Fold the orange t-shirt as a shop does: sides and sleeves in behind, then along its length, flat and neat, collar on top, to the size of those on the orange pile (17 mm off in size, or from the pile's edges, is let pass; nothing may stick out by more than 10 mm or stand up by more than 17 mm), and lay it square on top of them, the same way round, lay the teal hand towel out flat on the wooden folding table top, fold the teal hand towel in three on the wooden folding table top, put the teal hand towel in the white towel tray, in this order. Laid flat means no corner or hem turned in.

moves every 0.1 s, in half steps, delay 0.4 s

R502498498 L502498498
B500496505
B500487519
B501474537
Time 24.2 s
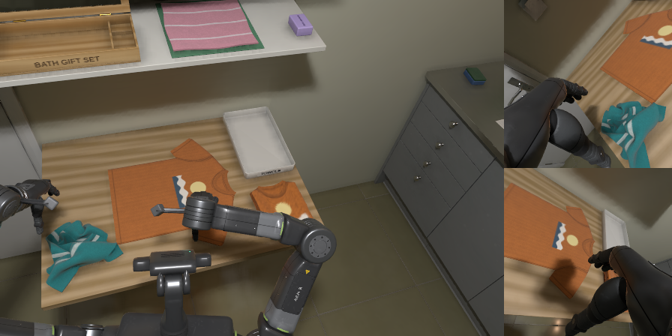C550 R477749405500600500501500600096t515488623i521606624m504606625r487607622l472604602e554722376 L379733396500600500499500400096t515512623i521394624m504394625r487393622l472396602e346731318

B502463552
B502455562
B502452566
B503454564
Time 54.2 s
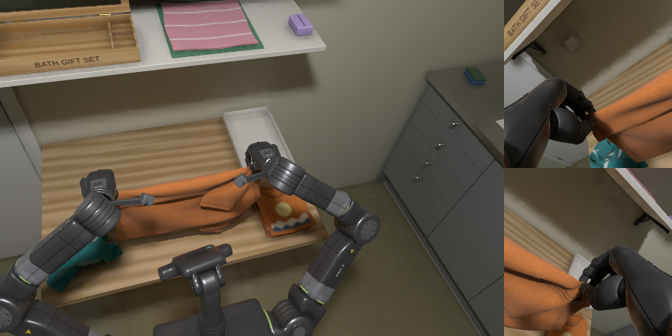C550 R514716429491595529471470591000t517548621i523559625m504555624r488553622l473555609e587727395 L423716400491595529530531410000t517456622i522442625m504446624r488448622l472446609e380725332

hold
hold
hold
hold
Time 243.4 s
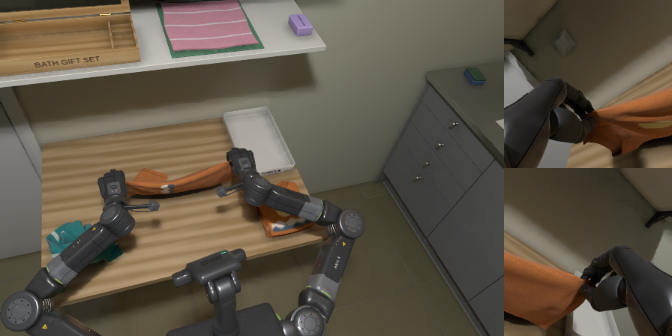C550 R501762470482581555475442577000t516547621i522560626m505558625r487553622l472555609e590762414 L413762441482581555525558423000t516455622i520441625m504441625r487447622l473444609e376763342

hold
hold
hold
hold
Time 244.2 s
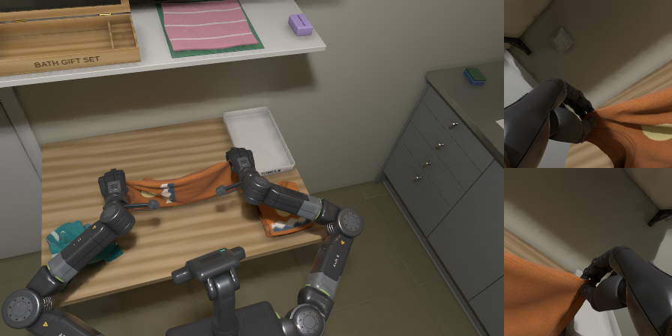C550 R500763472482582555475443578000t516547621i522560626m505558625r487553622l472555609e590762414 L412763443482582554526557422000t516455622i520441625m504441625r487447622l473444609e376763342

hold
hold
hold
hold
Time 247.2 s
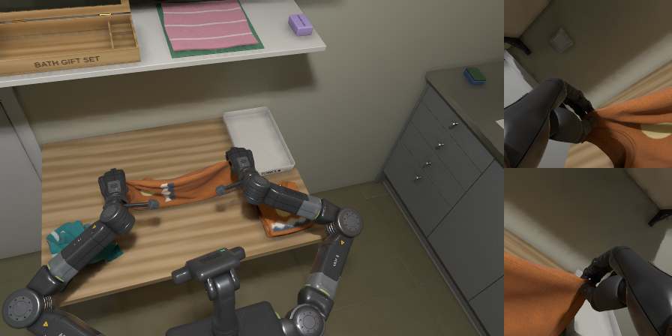C550 R500763472482582555475443578000t516547621i522560626m505558625r487553622l472555609e590762414 L412763444482582555526557422000t516455622i520441625m504441625r487447622l473444609e376763342

R489498527 L492496528 B485500500
R490500531 L490498531 B485500500
R491496526 L491496526 B486500500
R491496526 L491498526 B487500500
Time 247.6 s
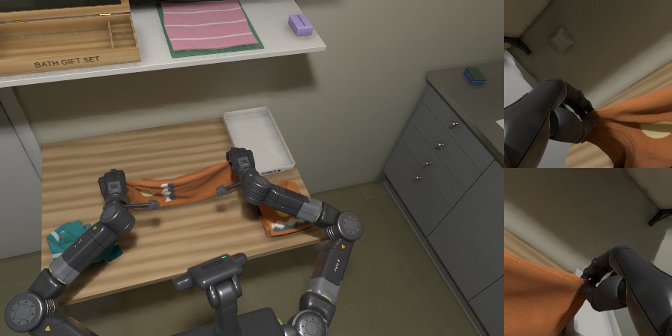C550 R500763472483582554475443578000t516547621i522560626m505558625r487553622l472555609e589762411 L413763443482582554526557422000t516455622i520441625m504441625r487447622l473444609e379763340

R494500522 L493498522 B488500500
R496498517 L494498518 B491500500
R496498511 L498498511 B494500500
R497498507 L497498507 B496500500
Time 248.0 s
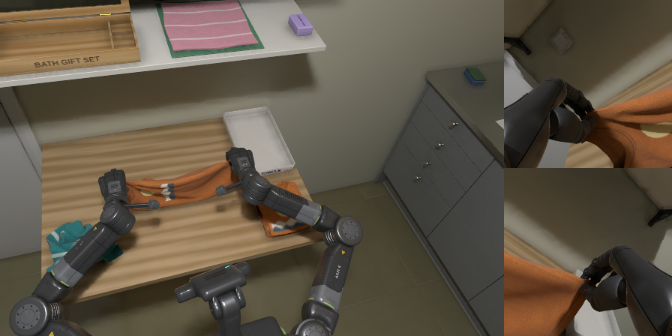C550 R500763471482582554475443578000t516547621i522560626m505558625r487553622l472555609e588762406 L413763443482582554526557422000t516455622i520441625m504441625r487447622l473444609e382764337

hold
hold
hold
hold
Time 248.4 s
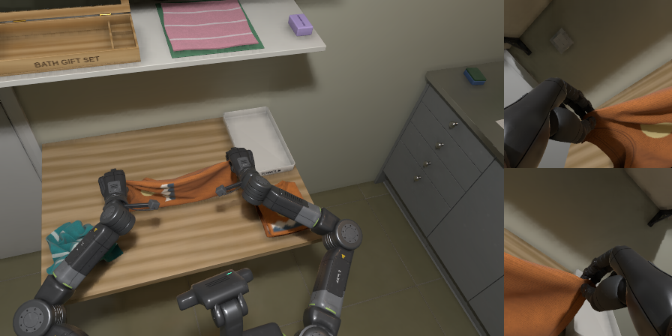C550 R500763472482582555475443578000t516547621i522560626m505558625r487553622l472555609e587762403 L413763443482582554526557422000t516455622i520441625m504441625r487447622l473444609e385764336

hold
hold
hold
R504504491 L504504491
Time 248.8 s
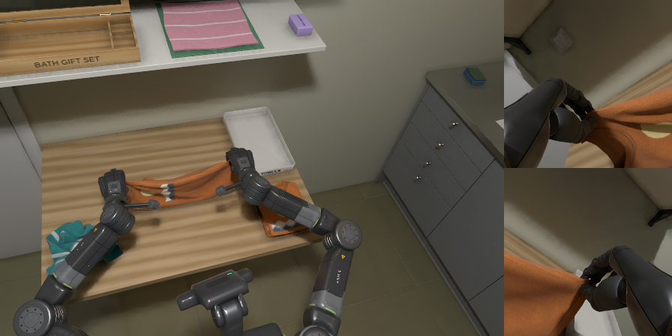C550 R500763472482582555475443578000t516547621i522560626m505558625r487553622l472555609e587762403 L412763443482582555526557422000t516455622i520441625m504441625r487447622l473444609e385764335

R506510482 L506510482
R509518476498500498500 L507516476498500498500
R509520474 L508518472
R510522471496500499500 L510522469496500499500
R512524469 L511524467
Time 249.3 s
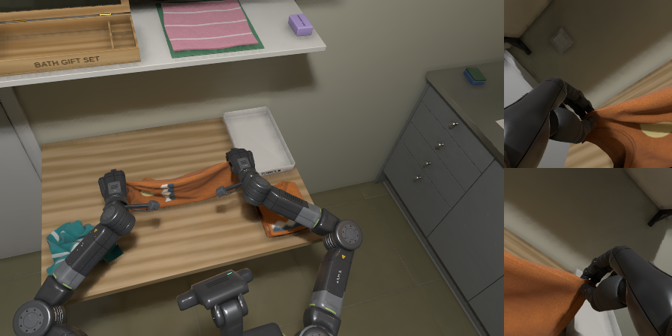C550 R500764471482582555475443578000t516547621i522560626m505558625r487553622l472555609e588762403 L413764443482582555525557422000t516455622i520441625m504441625r487447622l473444609e385764335

R513526464 L511526467
R513528464498500498500 L511528465498500498500
R512532463496500499500 L512530463496502499500
R512532461 L512532461
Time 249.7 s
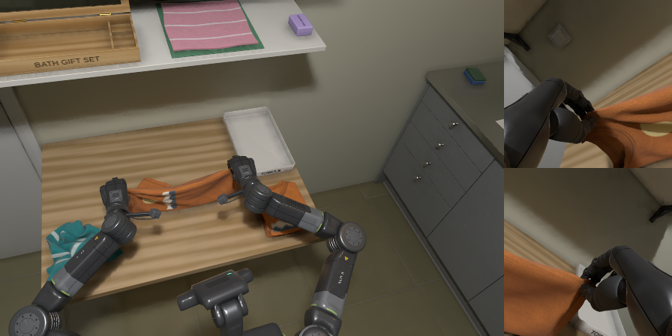C550 R502768466483583553474444579000t516547621i522560626m505558625r487553622l472555609e591764402 L414768437483583553526556421000t516455622i520441625m504441625r487447622l473444609e383766332

R512534461 L512534461e489510478
R512534461498500498500 L514534460498500498500
R514536460 L514536460
R512536459496500499500 L512536461496500499500
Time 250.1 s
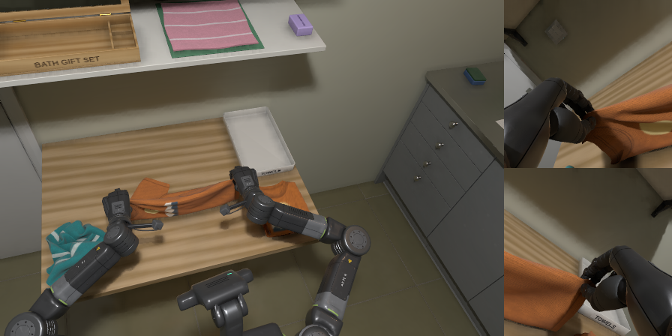C550 R504774459483584552474446580000t516547621i522560626m505558625r487553622l472555609e595766400 L417774431483584552526554420000t516455622i520441625m504441625r487447622l473444609e381769329

R514538460 L512536461
R512534461 L514536460
R514534460498500498500 L512536459496500499500
R512534461496500499500 L512534461
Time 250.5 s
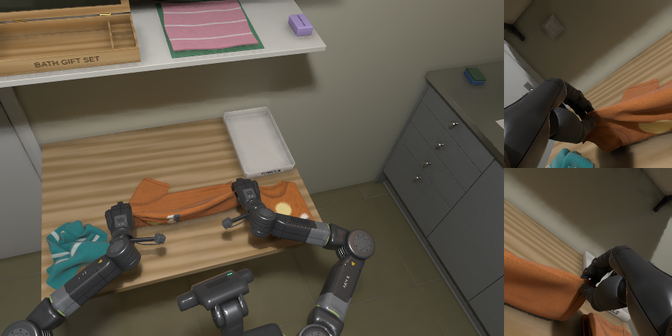C550 R507781451484585551474447580000t516547621i522560626m505558625r487553622l472555609e599769399 L419781423484585551526553419000t516455622i520441625m504441625r487447622l473444609e378771324

R512532461496500499500 L512530463496500499500
R513530464496500499500 L513528464496500499500
R511528467496500499500 L511528465e495504485
R509526467496500499500 L509528467496500499500
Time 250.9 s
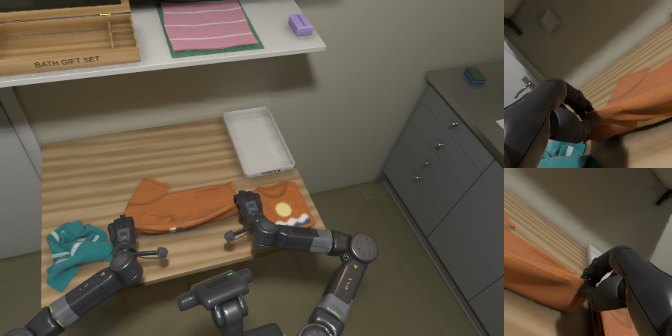C550 R509789444484586549474448581000t516547621i522560626m505558625r487553622l472555609e602772397 L421789416484586549526551418000t516455622i520441625m504441625r487447622l473444609e377774320

R510524469496500499500 L510524469
R510522471 L510522471496500499500
R509520474498500498500 L509518474
R507516478498500498500 L507516478
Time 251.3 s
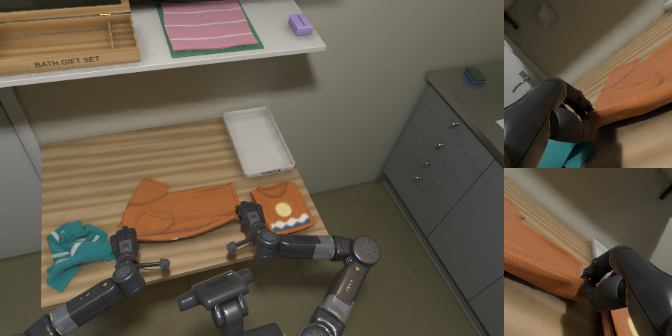C550 R511794438484587547473450583000t516547621i522560626m505558625r487553622l472555609e605774395 L423794410485587547526549417000t516455622i520441625m504441625r487447622l473444609e376776317

R503508485 L505510487
R503502493
L500498498
hold
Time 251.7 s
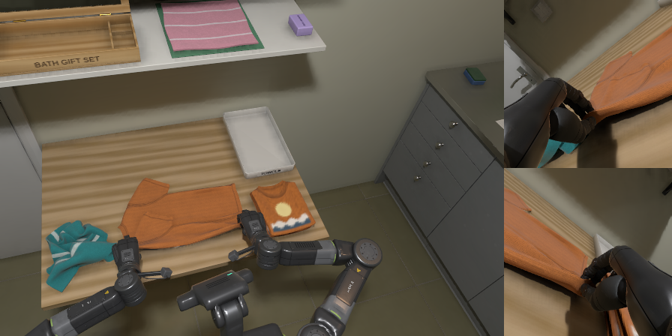C550 R513799433485588545473452584000t516547621i522560626m505558625r487553622l472555609e606776394 L425799404486588545527548416000t516455622i520441625m504441625r487447622l473444609e375777314

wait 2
R501498496498500498500 L503498495498500498500
R502500491 L504500491496500499500
R503502487496500499500 L505502487494500499500
R504504483493500497500 L505502485493500497500
R506504482493500497500 L505502487493500497500
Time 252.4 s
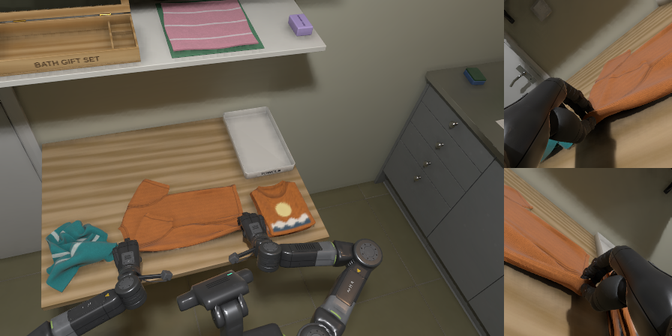C550 R513800431485588545473453584000t516547621i522560626m505558625r487553622l472555609e607777394 L425800403486588545527547416000t516455622i520441625m504441625r487447622l473444609e375778314

R504504483493500497500 L505504487491498498500
R505506485491500498500 L505506487491500498500
R505506485491500498500 L505504487491500498500
R505504487491500498500 L503504487493500497500
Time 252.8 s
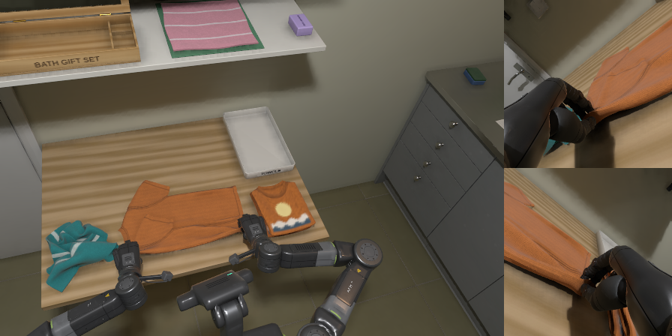C550 R514801429487590542472456585000t516547621i522560626m505558625r487553622l472555609e607776394 L426801401487590542527544414000t516455622i520441625m504441625r487447622l473444609e375778314

R505504487493500497500 L504504489493500497500
R504504489493500497500 L502504491493500497500
R502504491 L503504493494500499500
R501500494496500499500
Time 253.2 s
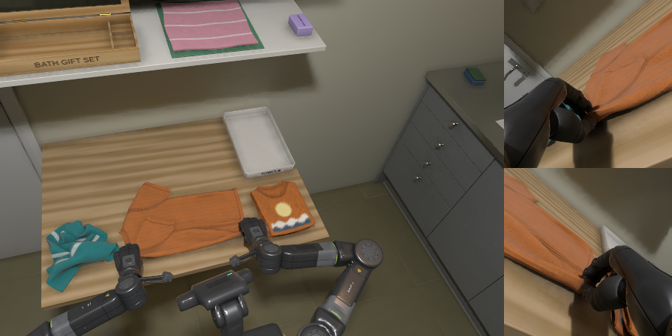C550 R515803426488592538472460587000t516547621i522560626m505558625r487553622l472555609e607776394 L427802399488592537528539413000t516455622i520441625m504441625r487447622l473444609e375777314

hold
R502498498
hold
hold
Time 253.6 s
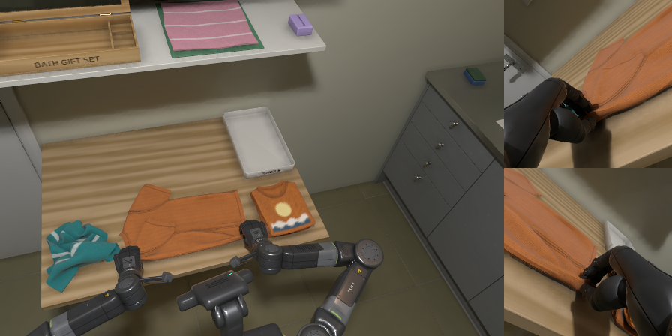C550 R516804424489594533471465589000t516547621i522560626m505558625r487553622l472555609e607776394 L428804397489594533529534411000t516455622i520441625m504441625r487447622l473444609e375777314

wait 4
Rt502518492i498484494 Lt502480490i500515494r500499500
Rt501506498i498490497m499497499r500503500l500503500 Lt501492496i500509497m500504498r500497500l500497500
R502500498t500493502i498497499m499500500r500506500l500506500 L499498496t500505502i500502500m500501500r500494500l500494500
Rt499488503i499500499m500502500r500506500l500506500 Lt499511502i500499500m500499500r500494500l500494500
R501498496502500502500t500485503i500502500m500504500r500505500l500505500 L501498496t499512502i500498500m500497500r500495500l500495500
R501496496m500503500e498494498 L501498496t499510501m500498500l500498500
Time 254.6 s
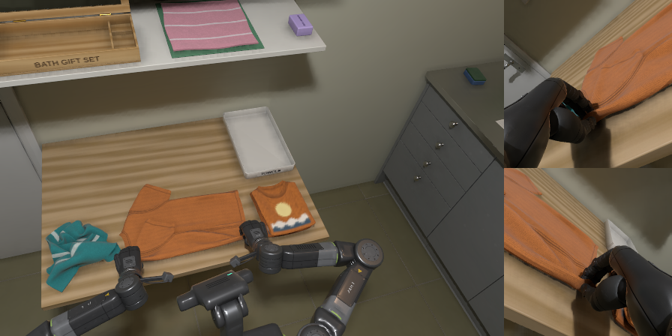C550 R516804424490594532471466590000t516547621i522560626m505558625r487553622l472555609e607776394 L428804396489594532529534410000t516455622i521441625m504441625r487446621l473444609e375777314

R503498493i500503500m500503500r500503500l500503500 L503498493i500497500m500497500r500497500l500497500
Rt500499500r500503500 Li500497500m500497500r500497500l500497500
R503498493498500498500t500497500i500504500m500504500r500505500l501505500 L503498493498500498500t500503500i500496500m500496500r500495500l500495500
R502494491493500497500t500499499i500503500m500502500r500503500l501503500 L503496493495500497500t500502500r500497500l500497500
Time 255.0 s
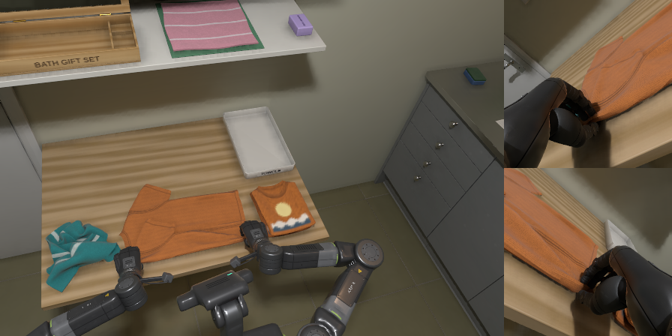C550 R516804423489594533471465589012t515533624i521560625m504561625r487560622l472562609e607776394 L428804396489594532529534410012t515466624i521440625m504439625r487439621l473437609e375777314

R502492491493500497500t500494500i500506500m500506500r500506500l500506500 L502492491493500497500t500505500i500495500m500495500r500495500l500495500
R503490493493500497500t500498500i500502500m500502500r500502500l500502500 L502488491493500497500t500502500i500497500m500497500r500498500l500498500
R501484496491500498500t500495500i500505500m500505500r500505500l500505500 L501482496493500497500t500504500i500495500m500496500r500496500l500495500
R500476498491500498500t500498500i500502500m500502500r500502500l500502500 L500476500491500498500i500498500l500498500
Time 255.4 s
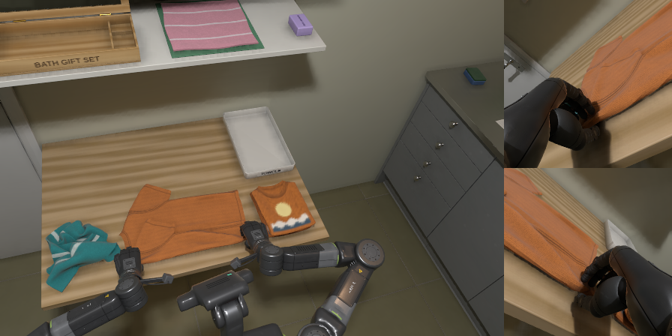C550 R516804423489594533471466589018t515530625i521563625m504563625r487564622l472565609e607775393 L428804395490594532529533410019t515470624i521437625m504436625r487436621l473434609e375777313

R500468500491500498500t500496500i500504500m500504500r500504500l500504500 L500470500491500498500t500504500i500497500m500496500r500496500l500496500e502476508
R500464500491500498500r500502500 L502464500491500498500m500498500
R500460500491500498500t500497500i500502500r500502500 L500462500491500498500i500498500m500498500r500498500
R498462502491500498500i500501500m500502500l500501500 L499462504491500498500t501502500i500498500l500499500
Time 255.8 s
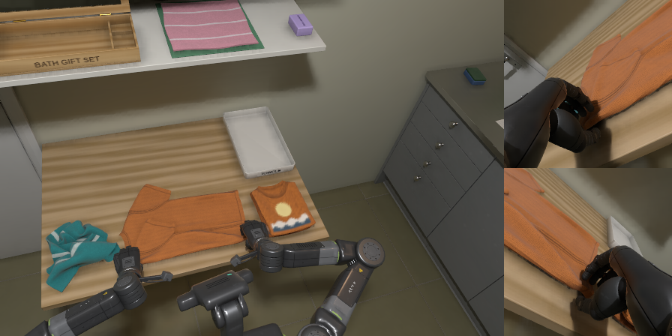C550 R516802421491596527470472591029t515525624i521569625m504569625r487570622l473571609e607773394 L428802394492596527530528409029t515475624i521431625m504431625r487431621l473429609e375775313

R498464509493500497500i500501500m500501500r500501500l500501500 L496464509491500498500r500499500l500499500
R497464513493500497500l500501500 L496464511493500497500m500499500
R497464513493500497500 L497464513493500497500
R495466513493500497500 L495466513493500497500
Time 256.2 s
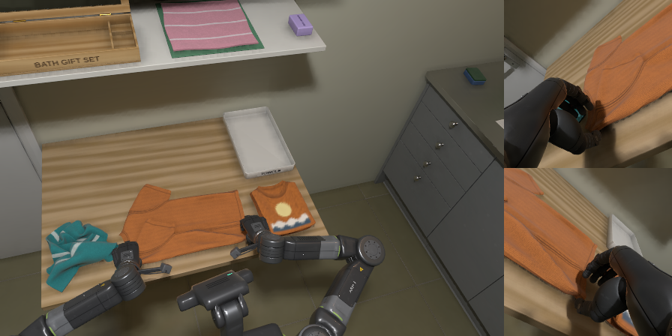C550 R516796421493597521470478593035t515522624i521572625m504572625r487572622l473574609e606770395 L428796394493598521530522407034t514478624i521428625m504428625r487428622l473426609e375771315

R497470513 L495468515
R497474513496500499500 L497474513496500499500
R497482507 L499482506
L500490502
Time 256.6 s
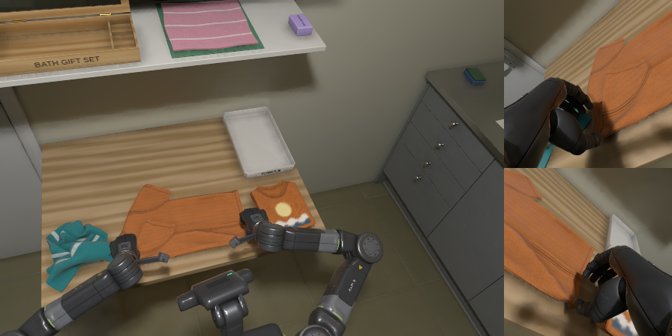C550 R516789424495599516470483594036t515521624i521572625m504573625r487573622l472575609e603766396 L427789396495599516531517406037t515479624i521427625m504427625r487427622l472425609e376768318

hold
hold
B504500500
B515500500
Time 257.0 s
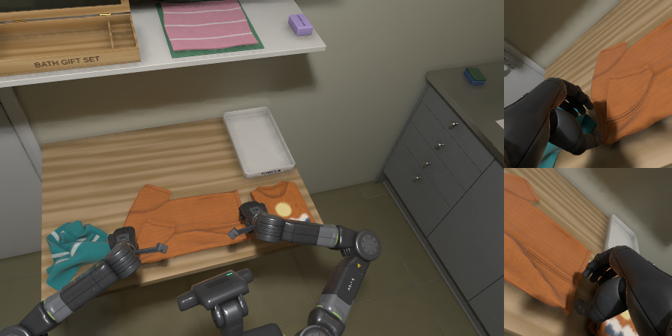C550 R515786426495599514470486594036t515521624i521572625m504573625r487573622l472575609e601764397 L427785399496599513531514406037t515479624i521427625m504427625r487427622l472425609e378766321

B527500500
B535500500
B533500500
B521500500
hold
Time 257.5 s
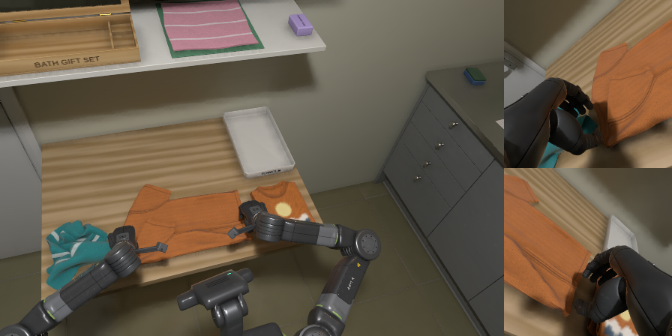C550 R515785427495599514470485594036t515521624i521572625m504573625r487573622l472575609e600764399 L426785400496599514531514406037t515479624i521427625m504427625r487427622l472425609e377766323

hold
hold
hold
hold
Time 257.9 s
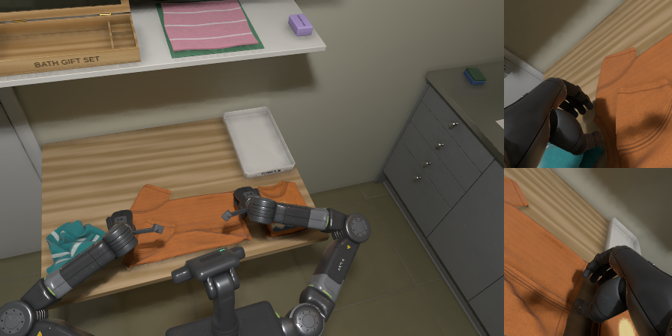C550 R510787442496599513470486594036t515521624i521572625m504573625r487573622l472575609e596764411 L422786415496599512531513406037t515479624i521427625m504427625r487427622l472425609e373766335

hold
hold
hold
hold
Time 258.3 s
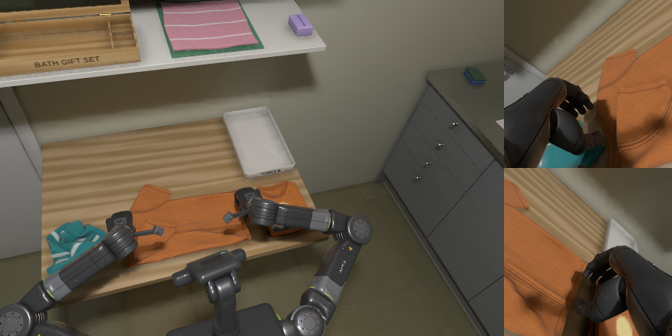C550 R511785439495599514470485594036t515521624i521572625m504573625r487573622l472575609e596764411 L422785412496599514531514406037t515479624i521427625m504427625r487427622l472425609e373766335

hold
R498498509 L501498514
R498498517498500500500 L502498528498500500500
R495498526498500498500 L503498544
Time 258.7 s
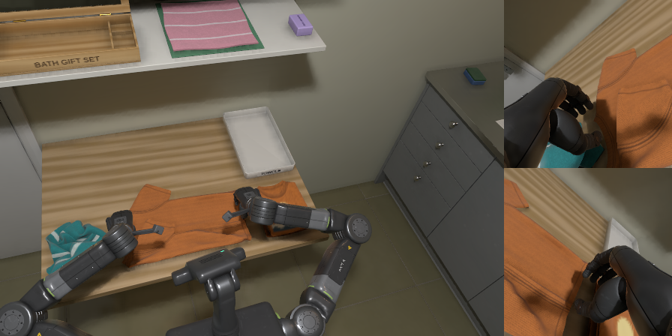C550 R510785440495599514470485594036t515521624i521572625m504573625r487573622l472575609e596764411 L422785413496599513531514406037t515479624i521427625m504427625r487427622l472425609e373766335

R494500530496500499500t500501500r500499500l500499500 L505498550498500498500
R493498534496500499500i500499500m500499500 L504498554498500498500
R494500536496500499500i499500500m500501500 L504498558498500498500
R492500537496500499500t501505499i500498500m500499500 L506498564498500498500
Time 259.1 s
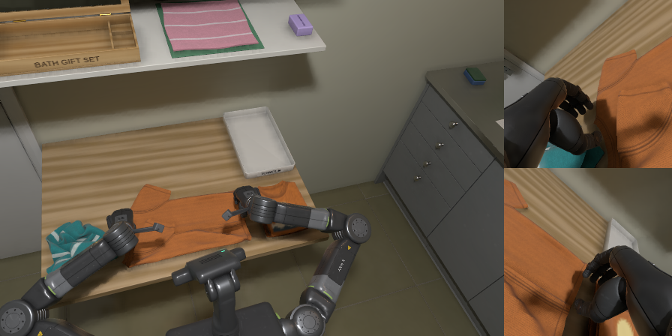C550 R510785441495599513470486594036t515521624i521572625m504573625r487573622l472575609e596764411 L422785415496599513531514406037t515479624i521427625m504427625r487427622l472425609e374766337

R492502539496500499500t501500500i500501500m500501500r500499500l500499500 L506496566498500498500
R490502541496500499500t500504500i500498500m500499500 L505498569496500501500e533490548
R492502541496500499500t500498500i500499500m500499500 L503498571496500501500
R491504543496500499500i500499500 L504498573498500498500
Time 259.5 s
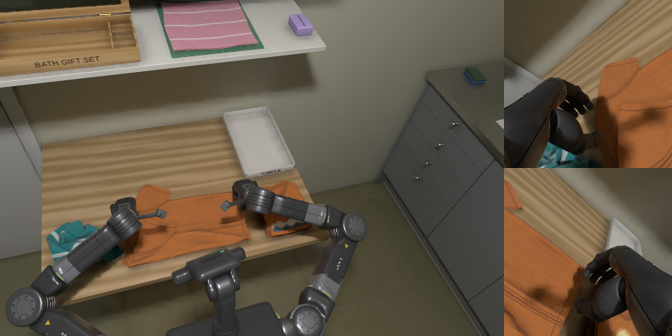C550 R509786447496599511469489595035t515522624i521572625m504572625r487572622l472574609e593764412 L423785424497599511531511405037t515479624i521427625m504427625r487427622l472425609e378765345

R491508543498500498500 L504498573498500498500
R491514545498500498500 L506506576498500498500
R491518543496500499500 L507512580498500498500
R492522539496500499500 L507520578498500498500
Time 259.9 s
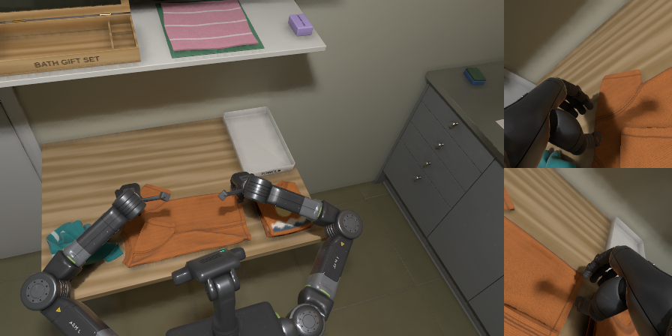C550 R507787456498600507469493595031t515525624i521571625m504572625r487571622l472573609e590765414 L424786440497600507531508405037t515479624i521427625m504427625r487427622l472425609e384764354

R492526530 L504524573498500498500
R496526519498500498500 L502528557498500500500e547504537
R498526511 L499530543498500500500
R499528504 L498532527
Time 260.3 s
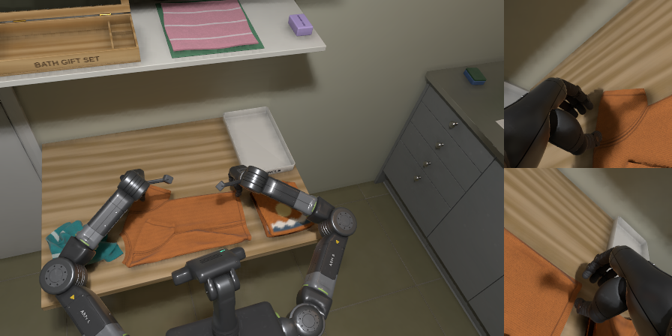C550 R505789465499600504469496595034t515523624i521571625m504571625r487571622l472573609e586766416 L425787455499600504530505405037t515479624i521427625m504427625r487427622l472425609e393764365

R497530503 L496540517
R498528500 L498542509
R498524500 L497540503
R500514498 L498524500
